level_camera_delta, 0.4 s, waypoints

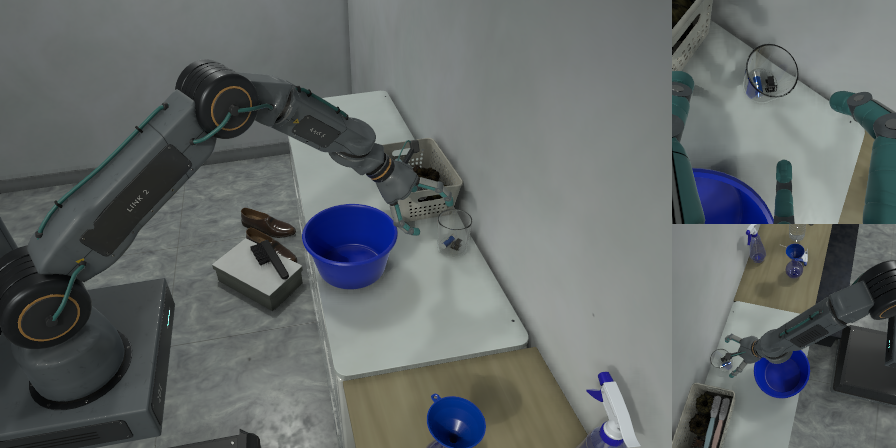R 159 708 926, 64 76 9, 21 -6 -98, 118, tips 0 -91 143, 47 28 147, -47 27 147. Camera 1578, -4 62 78, 100 6 0

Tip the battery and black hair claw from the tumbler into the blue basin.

R520529504507497500499i500500500m500500500
